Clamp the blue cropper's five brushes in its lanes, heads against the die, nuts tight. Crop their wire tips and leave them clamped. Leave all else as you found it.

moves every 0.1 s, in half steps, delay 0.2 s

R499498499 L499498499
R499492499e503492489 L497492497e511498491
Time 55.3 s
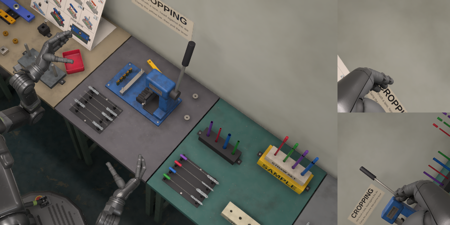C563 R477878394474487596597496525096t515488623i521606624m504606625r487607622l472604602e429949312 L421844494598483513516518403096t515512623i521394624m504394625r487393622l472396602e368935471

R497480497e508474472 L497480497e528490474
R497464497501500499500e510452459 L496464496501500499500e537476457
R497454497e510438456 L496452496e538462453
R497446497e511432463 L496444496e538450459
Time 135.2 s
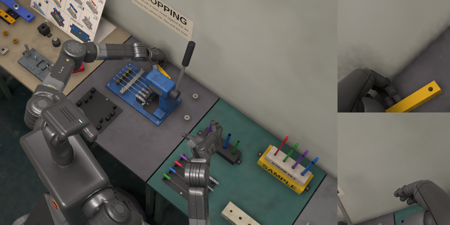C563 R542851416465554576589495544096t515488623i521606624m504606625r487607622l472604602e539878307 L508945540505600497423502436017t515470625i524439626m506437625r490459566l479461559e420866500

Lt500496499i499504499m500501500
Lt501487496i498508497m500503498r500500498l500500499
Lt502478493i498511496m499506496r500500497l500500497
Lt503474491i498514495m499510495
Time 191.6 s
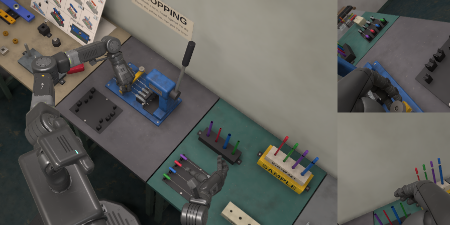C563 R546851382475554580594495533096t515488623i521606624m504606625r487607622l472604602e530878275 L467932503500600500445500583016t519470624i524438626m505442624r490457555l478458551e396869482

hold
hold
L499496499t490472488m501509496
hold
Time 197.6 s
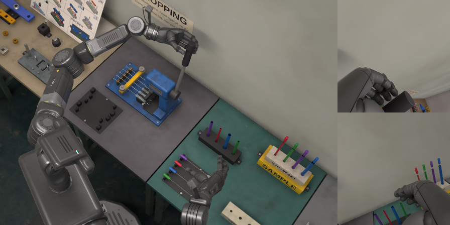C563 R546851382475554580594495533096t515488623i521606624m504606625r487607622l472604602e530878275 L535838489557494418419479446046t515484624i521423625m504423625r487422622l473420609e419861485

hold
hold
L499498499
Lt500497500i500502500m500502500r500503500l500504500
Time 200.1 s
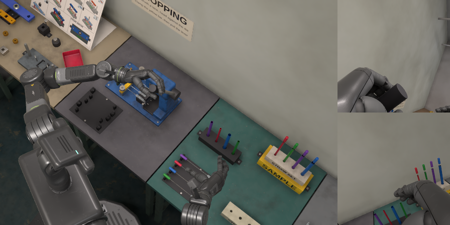C563 R546851382475554580594495533096t515488623i521606624m504606625r487607622l472604602e530878275 L502849446560518422429556458009t515460624i521432625m504440625r487436622l473427609e384881473

L474530469514502489500t501495498i500507499m500504499l500501500
L473536462514504491500t502486494i500517497m500510497r501506498l500502500
L469538458513504493500t503478489i499525495m501514495r501508497e481536465
L471540461511502494500t502481490i499525495
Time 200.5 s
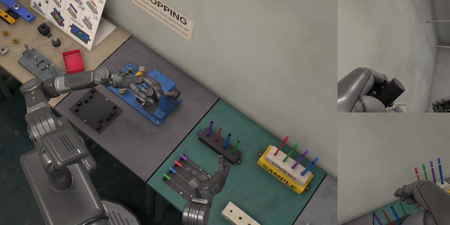C563 R547852382475554580594495533096t515488623i521606624m504606625r487607622l472604602e530878275 L499853443562520424435567464010t516453622i521422626m504434627r487431623l472422609e382890466

L473540465510502493500t501489493r501507498
L474540466511502491500r501506498
L476538470510502493500
L477536472508502494500m500512496r500505498
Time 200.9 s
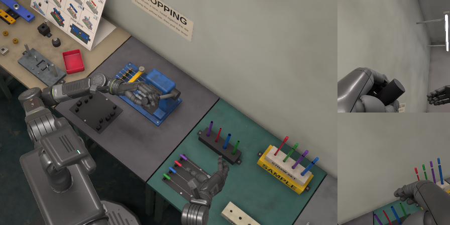C563 R546852382475554580594495533096t515488623i521606624m504606625r487607622l472604602e530878274 L496858438563523426439574471000t517446618i521425625m504436626r487432622l472422609e380897459

L479536473508502494500
L480534477508502494500
L487518490506498494500t503483491i500511497m500505498r501501500l500502500
L491510497504498496500t504482491i500510498m500504499
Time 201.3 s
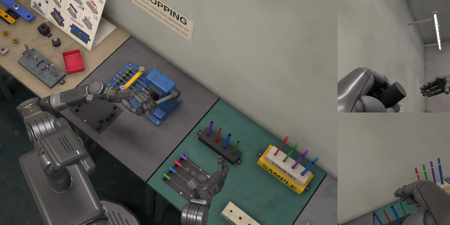C563 R546851382475554580594495533096t515488623i521606624m504606625r487607622l472604602e530878275 L492865433563525427442578477000t515451620i521433625m504441624r487435621l472424609e379903452

L493504499
hold
L496500501
hold
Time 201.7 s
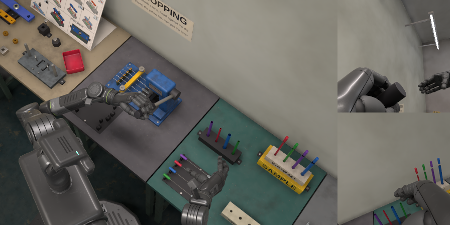C563 R546851382475554580594495533096t515488623i521606624m504606625r487607622l472604602e530878275 L492867433564525428444580478000t515450620i521432625m504440625r488434621l472424609e378904450

Lt505482490i499512497
L497496503t503486493i499509498m500504499
L503484508493500504500t501495498i500503500m500501500r500501500l500501500
L510468518486500509500t500501500i500499500m500499500r500499500l500499500
L520452531479500516500t500501500i500499500r500498500l500498500
L530438544473500521500t500501500i500499500m500499500r500498500l500498500e510424586
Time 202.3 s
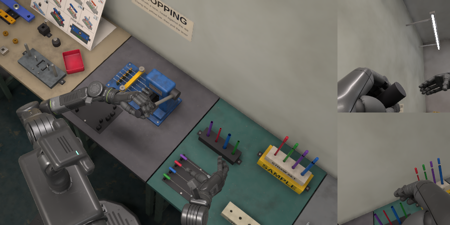C563 R546851382475554580594495533096t515488623i521606624m504606625r487607622l472604602e530878275 L493864434563524426442577475002t515451621i521430625m504439626r488433622l472424609e379902453

L543428556465500527500t500502500i500499500m500498500r500497500l500497500
L553424569461498531500t500509501i500496500m500494499r500495500l500495500
L563426582458498534500t500522503i500489500m500488499r500489500l500490500
L571432590455498534500t500527503i500483499m501483499r500487500l501491500e556414563
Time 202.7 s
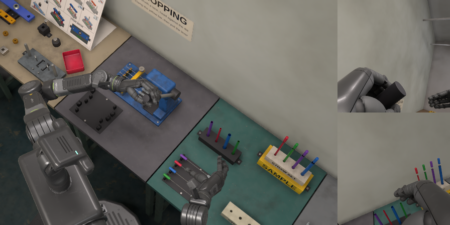C563 R546851382475554580594495533096t515488623i521606624m504606625r487607622l472604602e530878275 L501850444559518421429558461009t515455621i521426625m504435626r488430622l472420609e384884472

L574444596455496534500t500522502i500485499m500489500r500491500l501495500e568440545
L574456596456498536500t500513501i500490499m500496500r500498500e572452535
L573468594458498534500r500502500l500501500
L570478589461498531500i500503500r500503500
